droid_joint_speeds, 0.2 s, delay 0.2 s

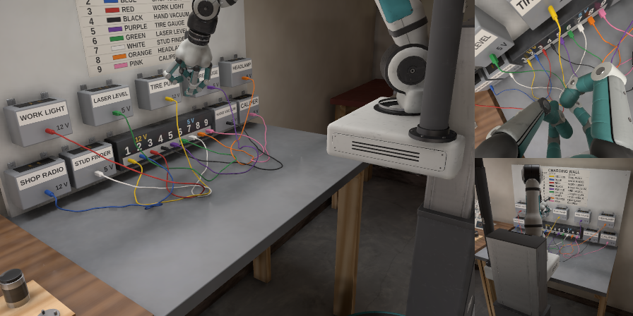R joints -28 14 105 -19 40 -144, 611 233 301, 43 -1 -90, -90 -8 -43, 30, tips 0 28 100, 25 -8 108, 12 17 146, -12 17 147, -25 -8 109. Torso joints 752. Base. Camera -261 1033 526, 61 -71 -36, -77 -64 -5

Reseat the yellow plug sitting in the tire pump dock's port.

[0.32, 0.13, -0.13, 0.06, -0.30, -0.19, 0.81, 0.000, 0.000, 0.000, 0.000, 0.000, 0.000, 0.000, 0.000, 0.000, 0.000, 0.000, 0.000, 0.000, 0.000, 0.000, 0.000, 0.000, 0.000, 0.00]
